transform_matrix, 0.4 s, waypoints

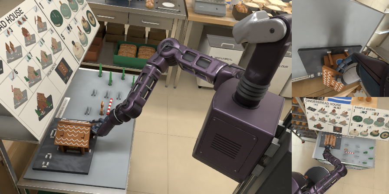R 537 41 116, 96 12 -26, -28 58 -76, 7, tips 12 29 105, 20 48 105, 5 48 105, -9 36 47, -18 35 43. Base. Camera 46 547 855, 36 -69 -63, -84 -54 11
matrix: -0.060 -0.285 0.957 0.537 -0.802 0.584 0.123 0.041 -0.594 -0.760 -0.263 0.116; gripper: 0.007; thumb: 0.012 0.029 0.105; index: 0.020 0.048 0.105; middle: 0.005 0.048 0.105; ring: -0.009 0.036 0.047; little: -0.018 0.035 0.043
base: 0.000 0.000 0.000

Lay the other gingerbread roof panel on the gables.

matrix: -0.060 -0.284 0.957 0.537 -0.802 0.584 0.124 0.041 -0.594 -0.760 -0.263 0.116; gripper: 0.019; thumb: 0.012 0.024 0.104; index: 0.020 0.055 0.105; middle: 0.005 0.055 0.105; ring: -0.009 0.035 0.052; little: -0.018 0.034 0.047
